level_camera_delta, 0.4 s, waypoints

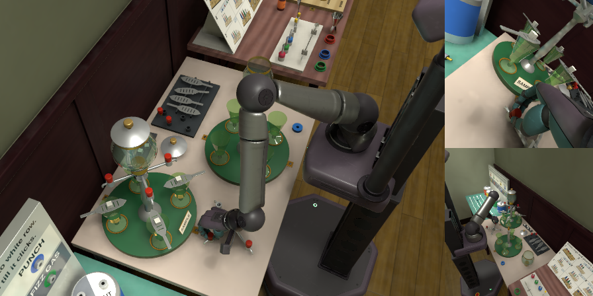R -9 1291 594, -2 100 1, -89 -2 46, 11, tips 15 34 124, 23 60 125, 6 60 125, -10 43 56, -22 42 51. Base. Camera 1335, 2 81 59, 100 -2 0

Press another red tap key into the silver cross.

R500490500500500499489t504531486i498486495m499486494r500500500l500500500 B500500500
